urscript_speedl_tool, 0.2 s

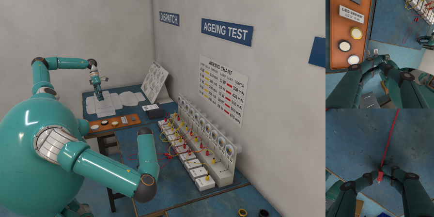R -103 797 853, -1 100 -3, 92 0 -39, 7, tips 0 -11 143, 12 13 145, -12 12 145. L -426 593 1351, 24 86 -45, 41 -51 -75, 0, tips 0 5 144, 12 -3 146, -12 -3 146. Base. Camera 824, -2 45 89, 100 3 0

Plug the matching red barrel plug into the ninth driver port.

speedl(in_tool([-0.026, 0.023, -0.043, -0.01, 0.01, -0.27]), a=5) # right
rq_move(255) # right
set_thumb([0.000, 0.000, 0.000]) # right
set_index([0.000, 0.000, 0.000]) # right
set_middle([0.000, 0.000, 0.000]) # right
speedl(in_tool([0.000, 0.000, 0.000, 0.00, 0.00, 0.00]), a=5) # left
rq_move(254) # left
set_thumb([0.000, 0.000, 0.000]) # left
set_index([0.000, 0.000, 0.000]) # left
set_middle([0.000, 0.000, 0.000]) # left
set_base([0.000, 0.000, 0.00])
